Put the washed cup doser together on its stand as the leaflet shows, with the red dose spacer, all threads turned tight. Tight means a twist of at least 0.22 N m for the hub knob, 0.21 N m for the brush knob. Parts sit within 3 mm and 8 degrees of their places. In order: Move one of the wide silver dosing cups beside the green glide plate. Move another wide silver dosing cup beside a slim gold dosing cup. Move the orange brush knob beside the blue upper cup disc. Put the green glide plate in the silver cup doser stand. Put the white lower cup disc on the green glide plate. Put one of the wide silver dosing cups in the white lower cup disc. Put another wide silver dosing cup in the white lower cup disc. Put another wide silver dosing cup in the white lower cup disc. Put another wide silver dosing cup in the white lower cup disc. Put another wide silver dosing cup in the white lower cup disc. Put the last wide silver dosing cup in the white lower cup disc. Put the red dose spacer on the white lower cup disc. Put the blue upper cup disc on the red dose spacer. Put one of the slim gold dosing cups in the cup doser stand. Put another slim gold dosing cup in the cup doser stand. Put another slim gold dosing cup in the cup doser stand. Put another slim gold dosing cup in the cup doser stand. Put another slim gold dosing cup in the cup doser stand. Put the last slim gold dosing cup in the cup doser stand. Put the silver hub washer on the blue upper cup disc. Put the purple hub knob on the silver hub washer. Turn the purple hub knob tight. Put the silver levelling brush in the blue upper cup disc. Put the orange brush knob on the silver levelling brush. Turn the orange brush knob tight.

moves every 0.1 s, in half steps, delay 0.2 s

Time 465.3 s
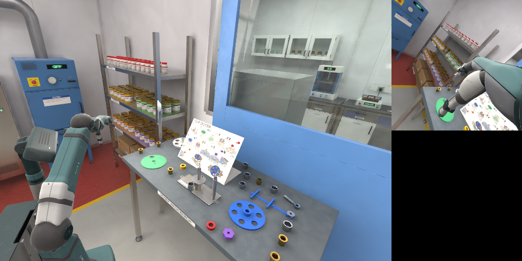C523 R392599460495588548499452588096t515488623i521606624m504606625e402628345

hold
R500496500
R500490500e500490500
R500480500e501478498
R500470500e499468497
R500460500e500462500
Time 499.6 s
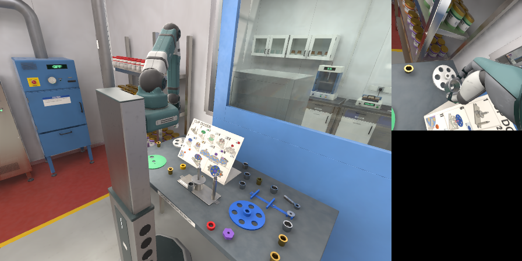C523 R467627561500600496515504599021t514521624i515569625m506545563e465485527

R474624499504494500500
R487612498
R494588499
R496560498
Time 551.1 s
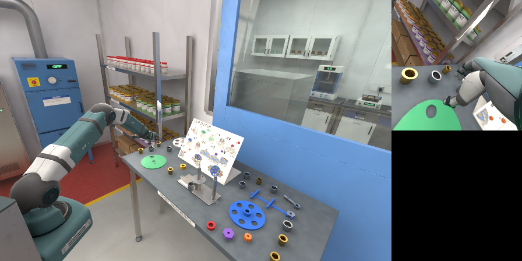C523 R431659544506597525524474594062t515508625i521586625m504586625e408566432

hold
hold
hold
B498500503
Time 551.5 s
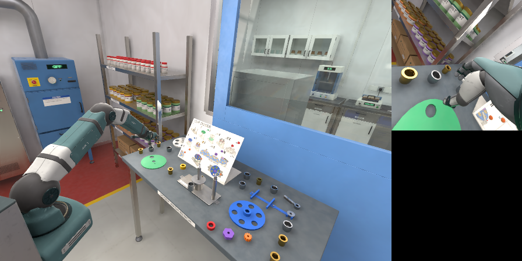C523 R432659544506597525524474594062t515508625i521586625m504586625e408566432

B493500511
B486500523
R497496496501498498500 B478499534
R497496496 B472499543
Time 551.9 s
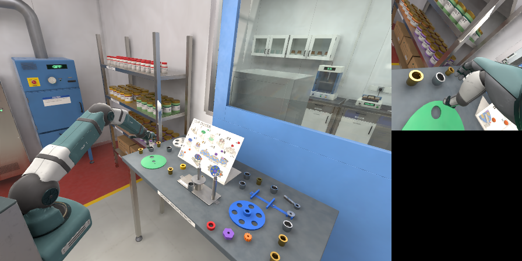C523 R422659543505597525519474595062t515508625i521586625m504586625e403566430

B467499549
R500500500 B463499557
B460498565
B458498570
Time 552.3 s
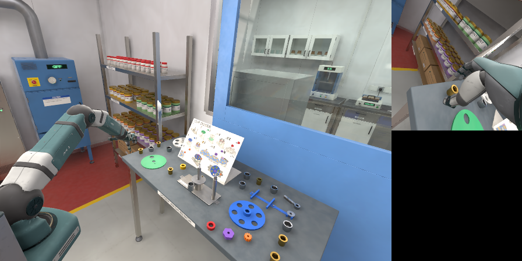C523 R391659534502597526505474596062t515508625i521586625m504586625e391566422

B457498572
B459498570
R500500500 B461499568
B465499561
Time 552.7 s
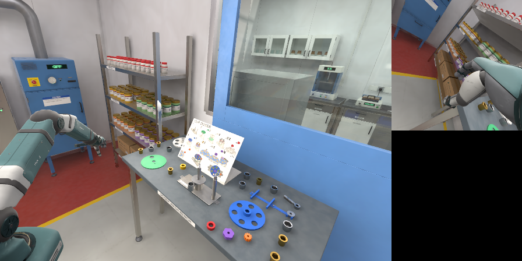C523 R342659509495597526481474595062t515508625i521586625m504586625e368566398

B469499555
B475500545
R501500503 B481500533
R503502504 B489500521
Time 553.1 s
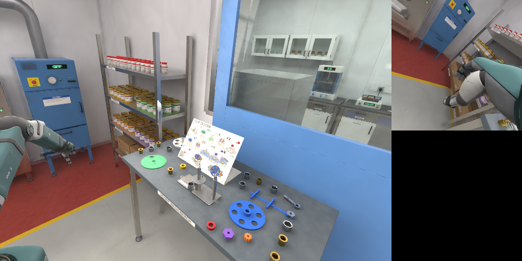C523 R315659488491596525467474591062t515508625i521586625m504586625e359566384

R501502503 B497501510
R501502503 B507501503
B520501501
B533501501
